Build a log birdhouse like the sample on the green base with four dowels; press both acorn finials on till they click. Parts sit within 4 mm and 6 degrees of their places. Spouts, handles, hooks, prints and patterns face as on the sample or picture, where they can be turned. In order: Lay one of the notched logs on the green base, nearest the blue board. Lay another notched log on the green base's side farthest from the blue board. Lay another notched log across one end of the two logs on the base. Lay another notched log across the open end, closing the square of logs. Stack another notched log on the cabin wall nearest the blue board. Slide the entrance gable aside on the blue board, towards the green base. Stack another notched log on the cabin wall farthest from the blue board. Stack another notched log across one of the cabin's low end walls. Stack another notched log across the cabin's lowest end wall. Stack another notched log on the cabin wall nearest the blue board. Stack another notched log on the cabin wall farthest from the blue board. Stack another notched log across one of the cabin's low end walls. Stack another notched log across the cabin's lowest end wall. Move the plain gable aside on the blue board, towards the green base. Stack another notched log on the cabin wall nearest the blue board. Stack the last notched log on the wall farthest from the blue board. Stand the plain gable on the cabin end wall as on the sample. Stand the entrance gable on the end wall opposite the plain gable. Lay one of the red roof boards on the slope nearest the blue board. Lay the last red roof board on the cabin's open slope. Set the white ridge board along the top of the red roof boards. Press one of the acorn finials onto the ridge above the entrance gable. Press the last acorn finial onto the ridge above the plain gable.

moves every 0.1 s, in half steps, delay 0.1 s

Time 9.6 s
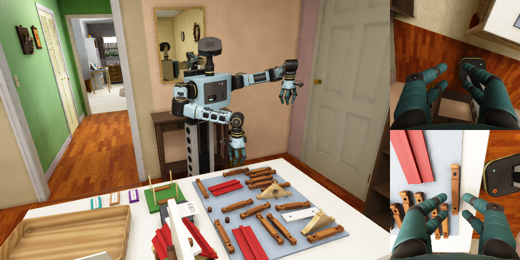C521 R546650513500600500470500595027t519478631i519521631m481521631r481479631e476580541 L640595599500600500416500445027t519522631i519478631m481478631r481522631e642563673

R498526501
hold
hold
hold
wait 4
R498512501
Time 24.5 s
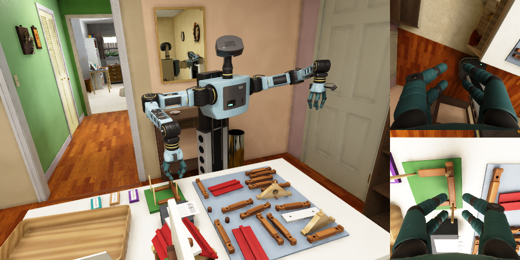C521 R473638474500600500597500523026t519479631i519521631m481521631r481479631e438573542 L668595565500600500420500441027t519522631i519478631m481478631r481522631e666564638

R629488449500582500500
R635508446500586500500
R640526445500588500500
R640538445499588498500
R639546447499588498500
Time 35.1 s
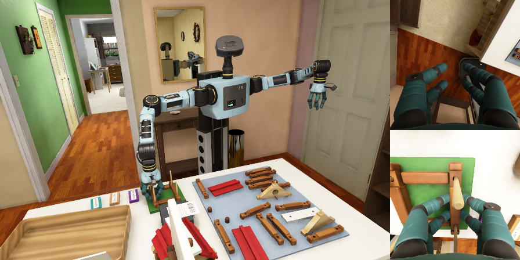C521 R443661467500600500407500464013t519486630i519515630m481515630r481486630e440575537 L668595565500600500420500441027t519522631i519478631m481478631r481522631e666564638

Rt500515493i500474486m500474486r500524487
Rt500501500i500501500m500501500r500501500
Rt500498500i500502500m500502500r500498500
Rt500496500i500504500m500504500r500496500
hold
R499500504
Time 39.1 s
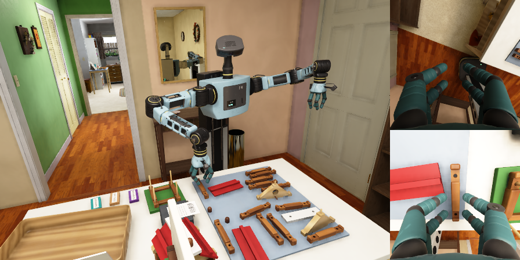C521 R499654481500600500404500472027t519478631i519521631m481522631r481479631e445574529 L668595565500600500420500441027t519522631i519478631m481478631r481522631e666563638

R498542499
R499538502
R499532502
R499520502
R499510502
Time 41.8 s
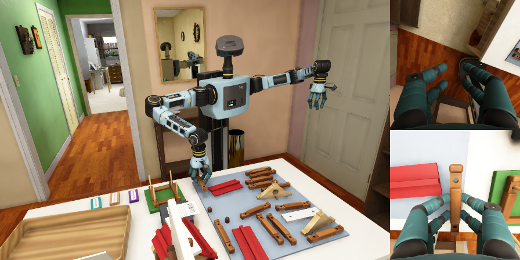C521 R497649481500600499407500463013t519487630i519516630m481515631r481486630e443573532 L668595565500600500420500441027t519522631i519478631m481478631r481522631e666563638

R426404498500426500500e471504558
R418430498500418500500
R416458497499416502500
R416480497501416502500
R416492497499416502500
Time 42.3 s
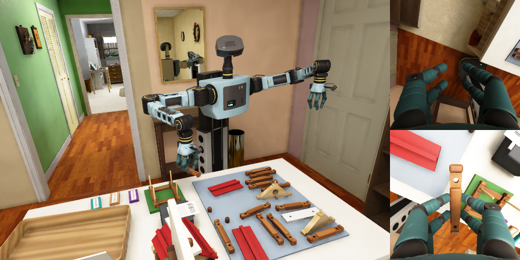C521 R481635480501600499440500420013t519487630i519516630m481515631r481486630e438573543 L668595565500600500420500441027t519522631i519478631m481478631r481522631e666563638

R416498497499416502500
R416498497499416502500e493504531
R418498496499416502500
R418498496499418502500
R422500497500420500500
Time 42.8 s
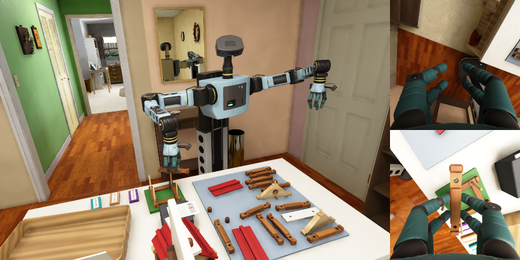C521 R464635479501600500493500400013t519487630i519516630m481515631r481486630e436573550 L668595565500600500420500441027t519522631i519478631m481478631r481522631e666563638

R432498498500430500500
R442498498499440502500
R458498501499456502500
R471498500499470502500
hold
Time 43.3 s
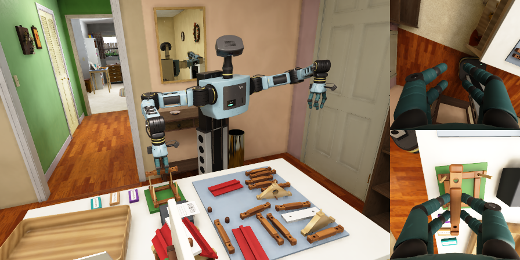C521 R453635478501600500533500406013t519487630i519516630m481515631r481486630e435573552 L668595565500600500420500441027t519522631i519478631m481478631r481522631e666563638

Ri500456466
hold
hold
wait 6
R496502515500498500500
R492506527500496500500e495506524
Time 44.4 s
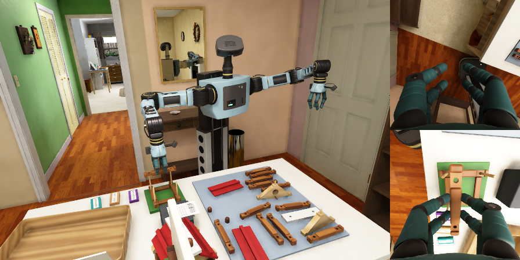C521 R453635478500600500535500406013t519487630i519516630m481515631r481486630e435573553 L668595565500600500420500441027t519522631i519478631m481478631r481522631e666563638

R488510534500494500500e496506530
R488514534e495506532
R492518527
R496524515
R500532508
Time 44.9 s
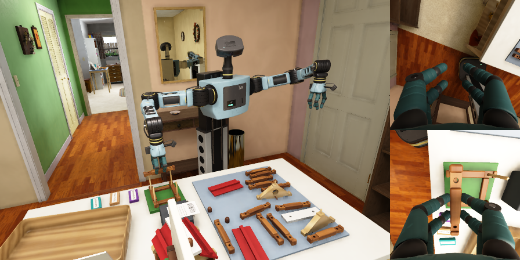C521 R451638484500600500537500407013t519487630i519516630m481515631r481486630e434574558 L668595565500600500420500441027t519522631i519478631m481478631r481522631e666563638

R499540504
R499552502
R499562502
R499570502
R499570502e503510482
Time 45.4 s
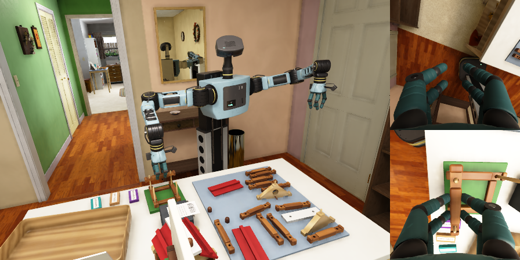C521 R451650484500600500537500407013t519487630i519516630m481515631r481486630e434574556 L668595565500600500420500441027t519522631i519478631m481478631r481522631e666563638

R499558504t500527484i500456465e503514488
R499544504e502512492
R501524502e501506496
Re501502498
hold
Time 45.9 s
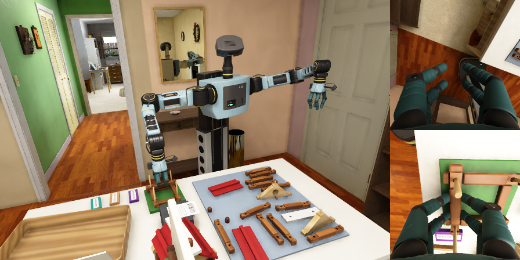C521 R451658484500600500537500407013t519486630i519516630m481515631r481486630e435576554 L668595565500600500420500441027t519522631i519478631m481478631r481522631e666563638

hold
R499500502
hold
Rt500515493i500474486m500473486r500525487
Rt499500500i500499500m500499500r500499500
Rt500498500i500502500m500502500r500498500
Rt500497500i500504500m500504500r500496500
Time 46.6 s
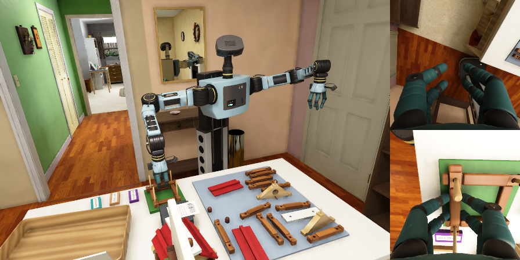C521 R451658484500600500537500407018t519484630i519518631m481517631r481483631e435576554 L668595565500600500420500441027t519522631i519478631m481478631r481522631e666563638

Rt500498500
hold
Rt500499500m500503500r500498500
Rt500498500i500501500
Rt500497501
hold
R499490502i500501501
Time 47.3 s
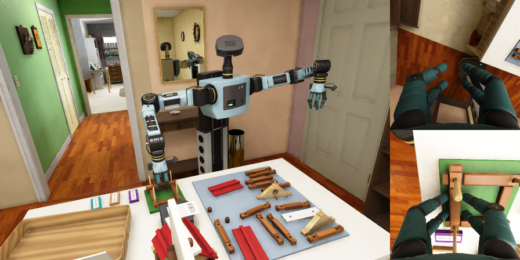C521 R451658484500600500537500407025t519479631i519521630m481521631r481479631e435576554 L668595565500600500420500441027t519522631i519478631m481478631r481522631e666563638

R499474502t500499500r500499500
R499442502
R501402502
R522382504
R560388508
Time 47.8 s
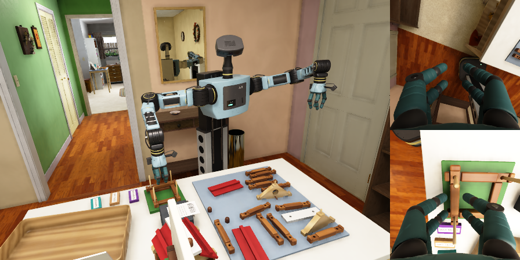C521 R451646484500600500537500407026t519479631i519521631m481521631r481479631e434574557 L668595565500600500420500441027t519522631i519478631m481478631r481522631e666563638

R604418512500502500500e501494488
R641454514500504500500e506500464
R664484516e512506441
R676502518500504500500e521504419
R677514520501504498500e532504401
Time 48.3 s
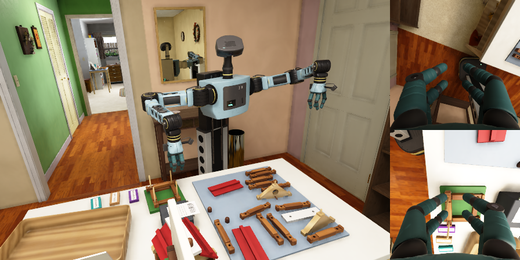C521 R477636486499600500536500407026t519479631i519521631m481521631r481479631e436573550 L668595565500600500420500441027t519522631i519478631m481478631r481522631e666563638

R679524521501504498500
R679528521501504498500
R679532521501504498500
R679534521501504498500
R677534520501504498500
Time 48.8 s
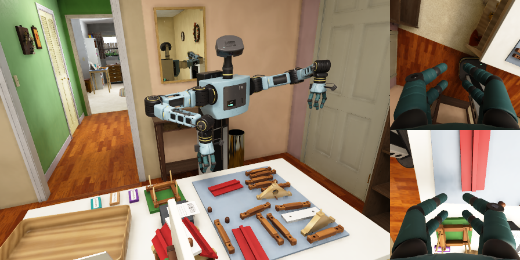C521 R513642489499600500533500406026t519479631i519521631m481521631r481479631e447574525 L668595565500600500420500441027t519522631i519478631m481478631r481522631e665563638

R677534520499504496500
R679534521499504496500e636510391
R677534520499504496500
R675532520499504498500
R663530518499504498500
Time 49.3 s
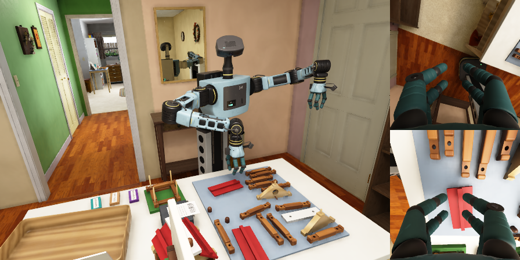C521 R548649491500600500530500405026t519479631i519521631m481521631r481479631e474576503 L668595565500600500420500441027t519522631i519478631m481478631r481522631e665563638

R645528517499504498500
R614522515
R582514512
R550508508499502498500
R526504505
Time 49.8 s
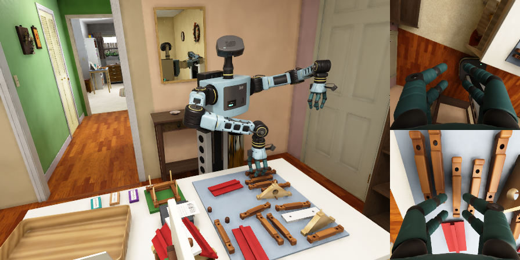C521 R570653494500600500528500404026t519479631i519521631m481521631r481479631e495580498 L668595565500600500420500441027t519522631i519478631m481478631r481522631e665563638

hold
hold
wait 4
R496500499
hold
hold
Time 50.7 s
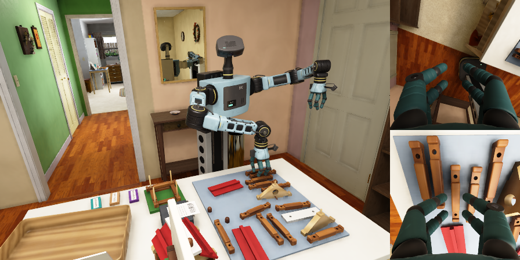C521 R571653494500600500528499404026t519479631i519521631m481521631r481479631e496580498 L668595565500600500420500441027t519522631i519478631m481478631r481522631e666563638

hold
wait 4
R500512500502500501500
R501526498
R501538498e516512500
R500542500e512514501
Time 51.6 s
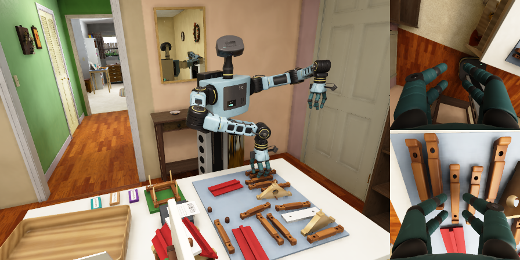C521 R571657493500600501528501404026t519479631i519521631m481521631r481479631e497581498 L668595565500600500420500441027t519522631i519478631m481478631r481522631e665563638

R498538499e510510501
R498532501
R498522501
hold
hold
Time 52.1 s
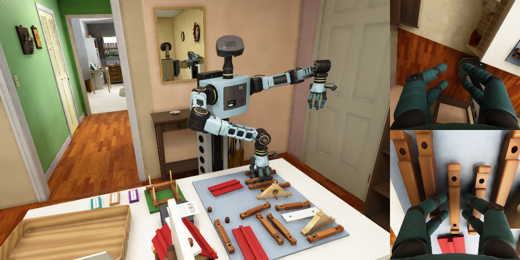C521 R571663493500600501528501404026t519479631i519521631m481521631r481479631e499583498 L668595565500600500420500441027t519522631i519478631m481478631r481522631e665563638

hold
hold
Rt500504500i500494500m500495500r500504500
hold
Rt500504500i500494500m500495500r500504500
Rt500504500i500494500m500495500r500504500
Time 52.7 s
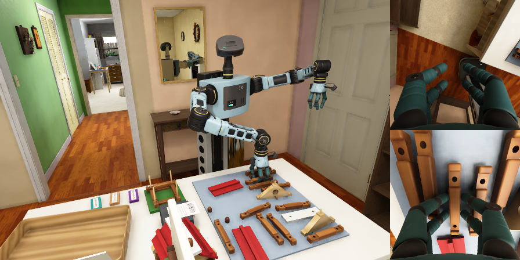C521 R571663493500600500528500404018t519482631i519517632m481517631r481482631e499583498 L668595565500600500420500441027t519522631i519478631m481478631r481522631e666563638

Rt500499500i500499499m500495500r500504500
Rt500506498i500489496m500490497r500509497
Rt500519491i500471484m500473485r500527486
Rt500530483i500458470m500459470r500541471
Rt500531481i500456465m500457465r500544466
Rt500530482m500457466r500543467
Rr500543468
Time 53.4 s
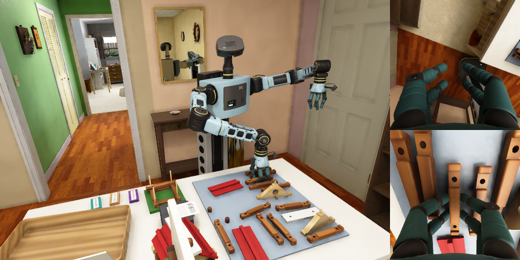C521 R571663493500600500528500404013t519485629i519514631m481514631r481485630e499583498 L668595565500600500420500441027t519522631i519478631m481478631r481522631e666563638

hold
R498496501
R498482501
R494464500
R465444492500498500500
R428430484
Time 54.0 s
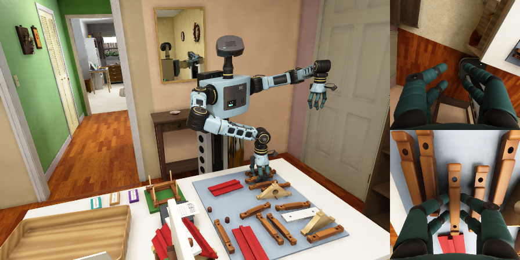C521 R570658493500600500528500404013t519485629i519514631m481514631r481485630e496581498 L668595565500600500420500441027t519522631i519478631m481478631r481522631e665563638

R387432473500498500500
R358442467500498500500
R340450462500498500500
R333454460499496502500
R333456460
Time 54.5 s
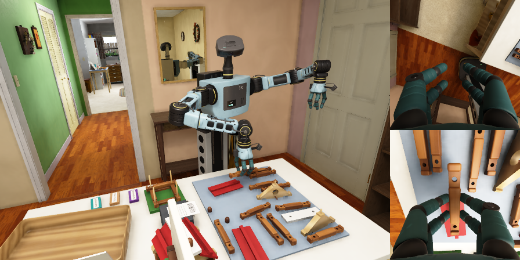C521 R544647486501600500530500405013t519485629i519514631m481514631r481485630e470576505 L668595565500600500420500441027t519522631i519478631m481478631r481522631e665563638

R332456462501496502500
R330456461
R330456461
R329458459499498502500
R328464460499496502500e435500586 Le501500498
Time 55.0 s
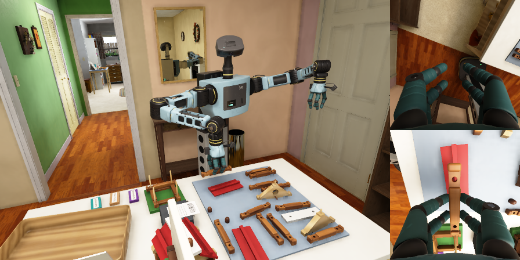C521 R511638478501600500532500405013t519485629i519514631m481514631r481485630e449573523 L668595565500600500420500441027t519522631i519478631m481478631r481522631e666563638

R326476460
R328488460499496502500
R328496460
R335498460499496502500
R349498466
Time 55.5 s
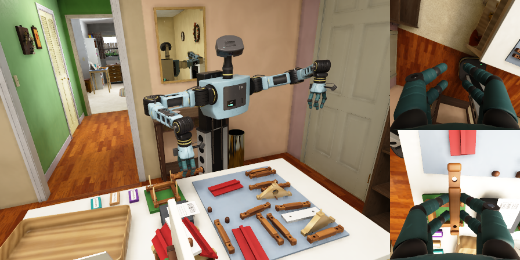C521 R477635469501600500534500406013t519485629i519514631m481514631r481485630e440574537 L668595565500600500420500441027t519522631i519478631m481478631r481522631e666563638

R371498472e493502519
R404498479e497508510
R433500486e499508504
R462500494t500529484m500457465e500504500
hold
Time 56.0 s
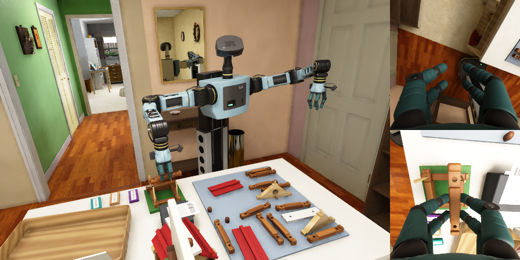C521 R458635465501600500535500406013t519485630i519514631m481514631r481485630e439574539 L668595565500600500420500441027t519522631i519478631m481478631r481522631e666563638

hold
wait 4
R501498502
R503496503
hold
hold
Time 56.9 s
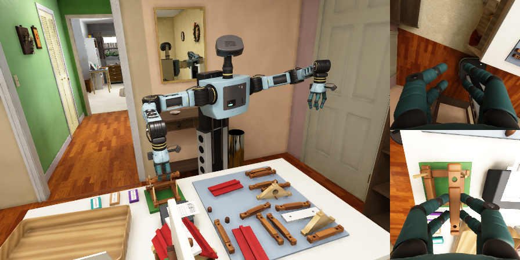C521 R458635465500600500535500406013t519485630i519514631m481514631r481485630e439574539 L668595565500600500420500441027t519522631i519478631m481478631r481522631e666563638

hold
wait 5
R504504493
R507508481500498500500
R509512474
R510516472
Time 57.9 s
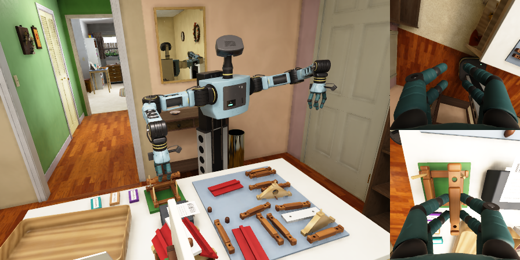C521 R459636462500600501536500407013t519485630i519514631m481514631r481485630e440574536 L668595565500600500420500441027t519522631i519478631m481478631r481522631e666563638

R507518481
R505522491
R501530498
R499540502498500499500
R499554502
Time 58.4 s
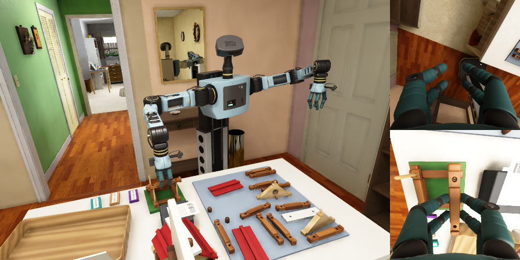C521 R459641460500600501536500407013t519485630i519514631m481514631r481485630e442574533 L668595565500600500420500441027t519522631i519478631m481478631r481522631e666563638

R499564502
R499568502
R501568504
R501556504
R499542504
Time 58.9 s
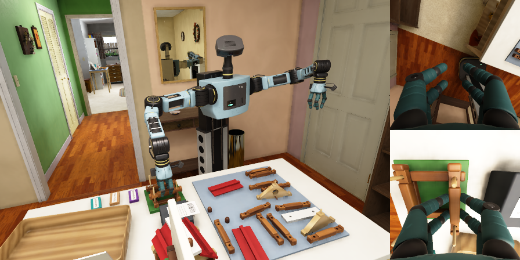C521 R459654460500600500536500407013t519485630i519514631m481514631r481485630e444574530 L668595565500600500420500441027t519522631i519478631m481478631r481522631e666563638

R501524502
R499512502
hold
hold
hold
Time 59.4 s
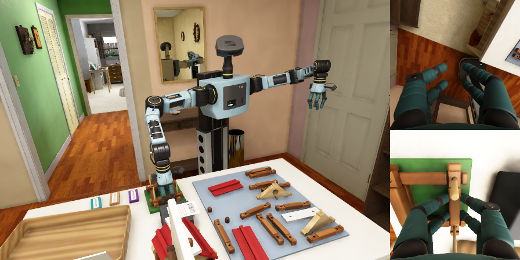C521 R459658460500600500536500407013t519485630i519514631m481514631r481485630e444574529 L668595565500600500420500441027t519522631i519478631m481478631r481522631e666563638

Rt500522490i500464477m500464476r500535478
Rt500508497i500486494m500486494r500513494
Rt500499500i500501500m500501500r500499500
Rt500497500i500503500m500503500r500497500
Rt500497500i500503500m500503500r500497500
hold
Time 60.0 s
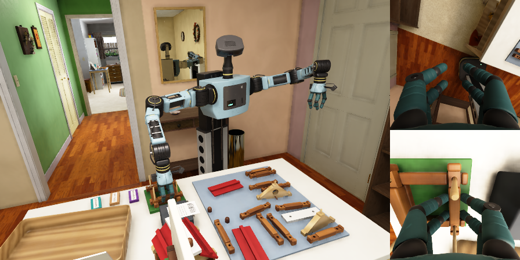C521 R459658460500600500536500407019t519482630i519517631m481517631r481482630e444575529 L668595565500600500420500441027t519522631i519478631m481478631r481522631e666563638

hold
Ri500503500m500503500
Rt500499501i500503500m500504500
Ri500503500r500499501
R501496502t500499501
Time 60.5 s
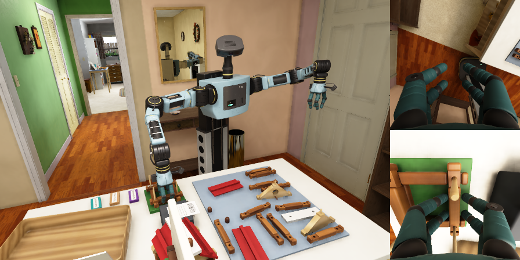C521 R459659460500600500536500407024t519480631i519520631m481521631r481480630e444575529 L668595565500600500420500441027t519522631i519478631m481478631r481522631e666563638

R501482502t500499500
R499464502r500499500
R499428502
R506396502
R530384496
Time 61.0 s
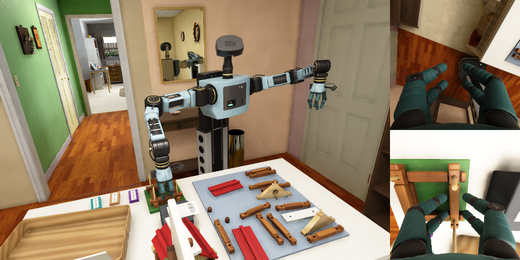C521 R460650459500600500536499407026t519479631i519521631m481522631r481479631e443574532 L668595565500600500420500441027t519522631i519478631m481478631r481522631e666563638

R559394489500498500500
R599426480
R632460472502496501500
R654490468502496501500
R662508468500496500500
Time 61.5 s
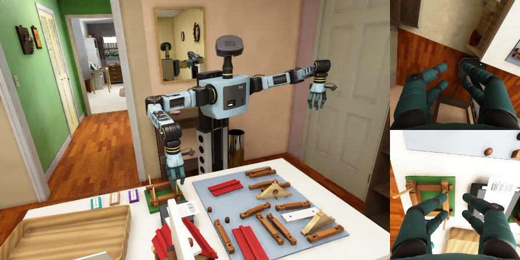C521 R479636455500600500537500407026t519479631i519521631m481522631r481479631e448573525 L668595565500600500420500441027t519522631i519478631m481478631r481522631e666563638

R662522468500496500500
R660530470500496500500
R660536470500494500500e602506418
R660540470e613506423
R660542468499496498500e623510432
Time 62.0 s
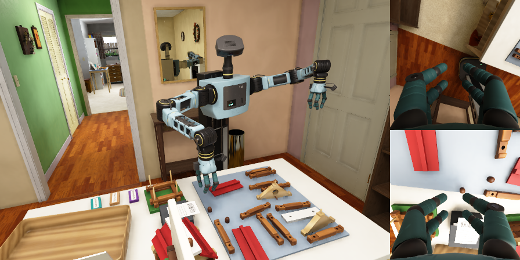C521 R511642448499600501540502408026t519479631i519521631m481522631r481479631e466574508 L668595565500600500420500441027t519522631i519478631m481478631r481522631e666563638

R659542467497496497500e631514441
R656542469498496499500
R650540469498496499500
R634536475498496499500
R612528479
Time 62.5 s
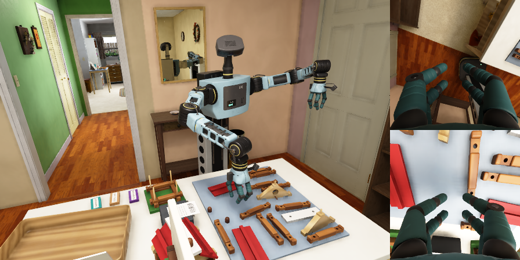C521 R542650441499600501543502410026t519479631i519521631m481522631r481479631e494578498 L668595565500600500420500441027t519522631i519478631m481478631r481522631e666563639

R581522485
R553512490496498499500
R528508495
hold
hold
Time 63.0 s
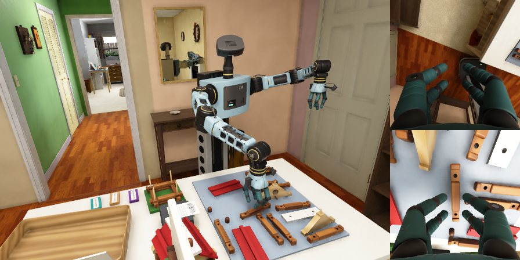C521 R553654439500600500544500410026t519479631i519521631m481522631r481479631e507581498 L668595565500600500420500441027t519522631i519478631m481478631r481522631e666563639

hold
hold
R498498501
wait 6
R497498503
hold
hold
hold
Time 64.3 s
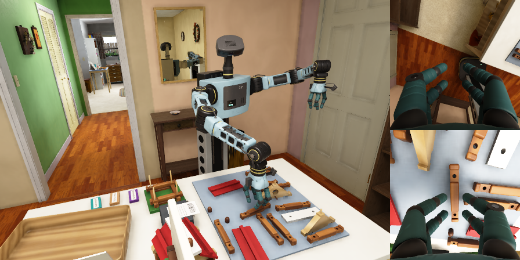C521 R553654438500600500544500410026t519479631i519521631m481522631r481479631e507581498 L668595565500600500420500441027t519522631i519478631m481478631r481522631e666563639

R497512503
R497524503
R497536503
R499540504501498498500
R499536504
R499530504
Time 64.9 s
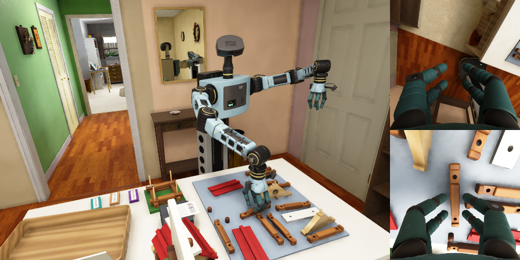C521 R553659439500600500544500410026t519479631i519521631m481521631r481479631e509585499 L668595565500600500420500441027t519522631i519478631m481478631r481522631e666563639

R499518504500500500500
hold
hold
R497500503
hold
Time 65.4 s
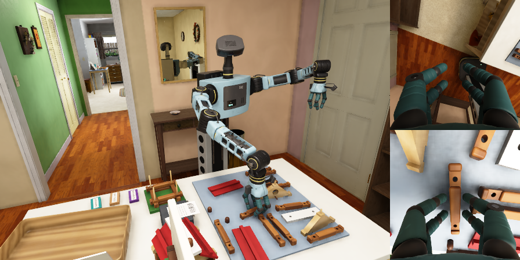C521 R553663439500600500544500410026t519479631i519521631m481521631r481479631e510586499 L668595565500600500420500441027t519522631i519478631m481478631r481522631e666563639

hold
Rt500504500i500495500m500495500r500505500
hold
Rt500504500i500495500r500505500
Rt500504500i500495500m500495500r500505500
Rt500504500i500499500m500495500r500501500
Rt500506498i500490496m500490496r500510496
